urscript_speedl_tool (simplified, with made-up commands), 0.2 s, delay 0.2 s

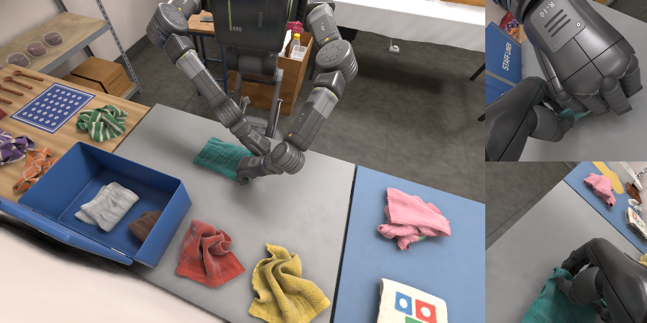R 57 698 478, -1 100 0, 93 1 -37, 2, tips 16 41 123, 21 59 126, 4 56 124, -13 53 122, -28 55 109. L 25 698 392, -1 100 0, 93 1 -37, 0, tips 16 -43 122, 21 -59 125, 5 -57 125, -12 -54 122, -28 -55 109. Base. Camera 1514, 0 84 54, 100 0 0

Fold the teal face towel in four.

right: speedl(in_tool([0.000, -0.044, -0.050, -0.12, -0.01, 0.00]), a=5)
right: rq_move(255)
right: set_thumb([0.000, 0.000, 0.000])
right: set_index([0.000, 0.000, 0.000])
right: set_middle([0.000, 0.000, 0.000])
right: set_ring([0.005, -0.006, 0.000])
right: set_little([0.005, -0.001, 0.000])
left: speedl(in_tool([-0.005, -0.046, -0.050, -0.10, 0.02, 0.00]), a=5)
left: rq_move(255)
left: set_thumb([0.000, 0.000, 0.000])
left: set_index([0.000, 0.000, 0.000])
left: set_middle([0.000, 0.000, 0.000])
left: set_ring([0.000, 0.005, 0.000])
left: set_little([0.000, 0.000, 0.000])
set_base([0.000, 0.000, 0.00])
